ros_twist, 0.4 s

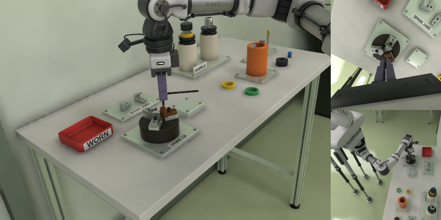R 647 225 127, 1 0 -100, 88 -47 1, 4. Base. Camera -34 590 503, 77 -42 -48, -51 -86 -8

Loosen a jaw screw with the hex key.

twist: {linear: {x: -0.018, y: 0.059, z: -0.001}, angular: {x: 0.00, y: -0.02, z: -1.35}}
gripper: {position: 0.000}
cmd_vel: {linear: {x: 0.000, y: 0.000}, angular: {z: 0.000}}
